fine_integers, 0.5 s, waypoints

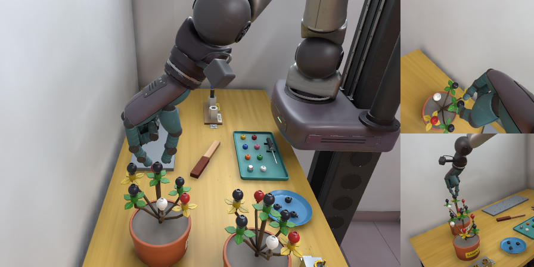R 444 391 220, -7 -1 -100, 98 19 -7, 7, tips 16 31 124, 16 60 125, 6 45 63, -10 43 56, -22 42 51. Camera 382 782 522, -2 -84 -54, -100 0 3
44362,39077,21968,-19685,-23877,859,655,1551,3062,12388,1588,5965,12544,598,4469,6327,-1023,4334,5645,-2195,4157,5115

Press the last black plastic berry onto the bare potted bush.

42221,38072,29296,-17165,-26282,86,3965,1546,860,12405,1559,8427,12567,601,4324,7249,-1014,3915,6377,-2115,3963,5768
